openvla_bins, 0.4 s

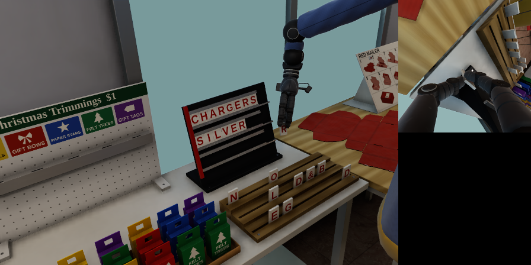R 335 -39 1231, -14 99 0, -24 -3 -97, 22, tips 0 -9 176, 15 8 177, -15 62 178. Camera 627, -9 -90 -43

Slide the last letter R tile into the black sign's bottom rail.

120 130 124 123 129 134 12 128 128 128 128 128 128 128 128 128
